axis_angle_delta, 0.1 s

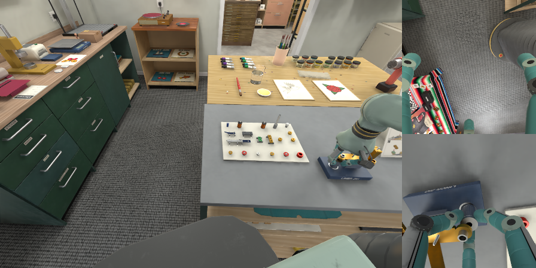R 295 -606 65, 2 -12 -99, 89 46 -4, 18, tips 0 -17 146, 14 8 146, -16 9 146. L 336 442 397, 0 0 -100, 0 -100 0, 142, tips 0 82 147, 71 -41 147, -71 -41 147. Base. Head -18 45. Camera 100 -26 565, 67 -22 -71, -31 -95 0

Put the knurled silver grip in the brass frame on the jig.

right position: 0.0 -0.5 0.0; rotation: -0.84 -0.54 0.07 0.1; gripper: 0.4; thumb: 0.0 1.1 -0.6; index: -1.6 -0.9 -0.9; middle: 1.7 -0.9 -0.9
left position: 0.0 0.0 0.0; rotation: -0.49 -0.87 0.08 0.1
base: 0.0 0.0 0.0
head: 0.1 0.0
